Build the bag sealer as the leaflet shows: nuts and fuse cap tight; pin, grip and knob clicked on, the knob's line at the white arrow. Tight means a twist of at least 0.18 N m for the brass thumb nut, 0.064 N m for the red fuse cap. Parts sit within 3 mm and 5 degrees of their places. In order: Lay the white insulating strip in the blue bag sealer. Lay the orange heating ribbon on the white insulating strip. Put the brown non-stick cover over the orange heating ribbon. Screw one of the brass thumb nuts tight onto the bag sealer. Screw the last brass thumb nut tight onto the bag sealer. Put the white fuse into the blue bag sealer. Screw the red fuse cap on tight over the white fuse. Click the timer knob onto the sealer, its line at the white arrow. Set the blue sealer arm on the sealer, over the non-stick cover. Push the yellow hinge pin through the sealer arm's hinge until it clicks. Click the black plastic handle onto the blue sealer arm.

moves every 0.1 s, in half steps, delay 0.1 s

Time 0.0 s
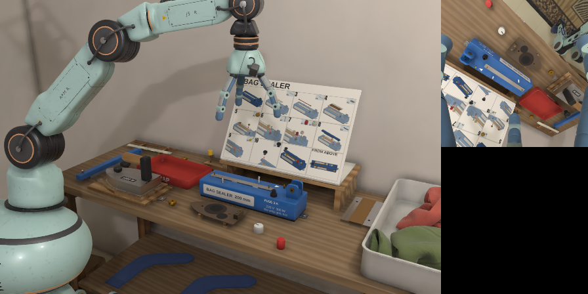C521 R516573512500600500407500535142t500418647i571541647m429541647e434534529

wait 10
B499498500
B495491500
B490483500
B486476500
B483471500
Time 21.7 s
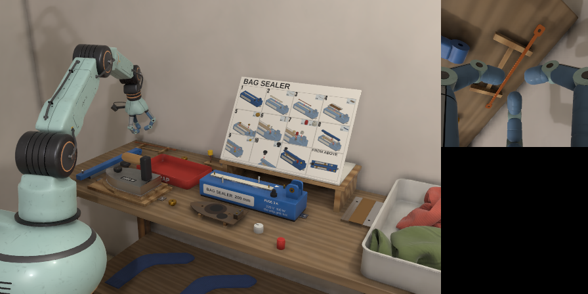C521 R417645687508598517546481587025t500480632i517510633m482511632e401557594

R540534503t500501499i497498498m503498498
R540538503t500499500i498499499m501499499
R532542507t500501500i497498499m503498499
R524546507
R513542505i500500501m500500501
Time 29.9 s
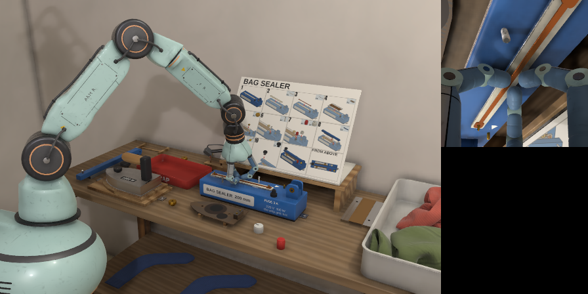C521 R516649570510598516550481584013t500486632i513508632m487507632e442535544

Rt500497501i501500500m499500500
Rt500497501
hold
R500500500t500498502
hold
R500498500t500499502
R500492498
R497484495t500500501
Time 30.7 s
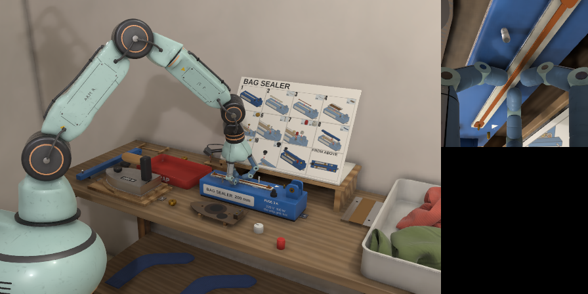C521 R516649570510598516550481584017t500483633i514508633m486508633e442535544

R496476493t500501499
R496472491t500502499
R496476493
R497482495
hold
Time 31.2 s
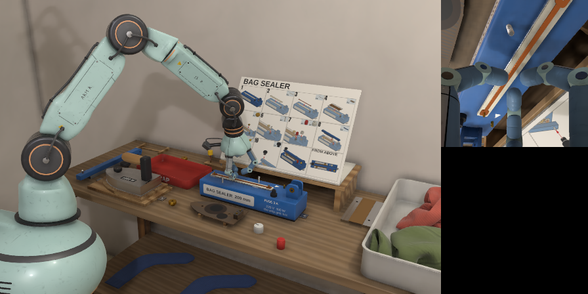C521 R515643569510598516550481584016t500484633i514508633m486508633e439531543

R500498498
hold
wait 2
Rt500492506i506504506m494504506
Rt500476513i524514515m476514515
Rt500451516i543525516m457525516
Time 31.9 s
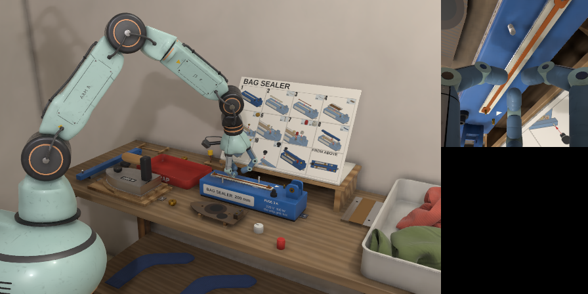C521 R514642568510598516550481584023t500480636i517510636m483510636e438531542

Rt500447509i545526509m455526509
Rt500461501i537521500m464521500
Rt500478496m480512496
hold
hold
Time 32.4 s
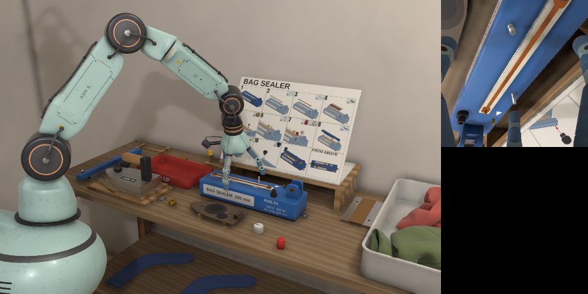C521 R514642568510598516550481584142t500421647i570540648m431540647e438531542

hold
hold
R499484504500496498500t500511500i491495499m510494500
R498466511499488496500t500513500i490494499m511494500
R492446520501472494500t500512500i491495499m510494500
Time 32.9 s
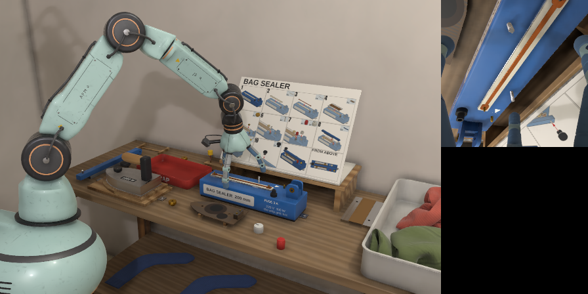C521 R514639569511598516548481586136t500424647i566538648m434538647e438530542

R491434531502458491500t500508500i491495500m509495500
R495438540500452492500t500506500i490494500m510494500
R498450546498452492500t500505500i490494500m510494500
R504468542499462494500t500505500i490495500m510494500
R505484532501476496500t500506500i490495500m510494500
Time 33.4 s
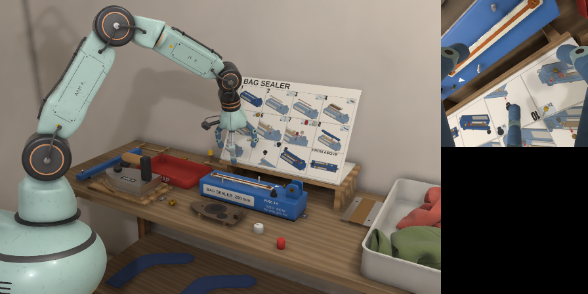C521 R513624579511597520510479597104t500437647i551529647m449529647e431526542

R504496518t500507500i490494500m510494500
R501500506500498500500t500508500i490494500m510494500
Rt500509500i490494500m510494500
R500500500t500509500i490494500m510494500
Rt500509500i489494500m511494500
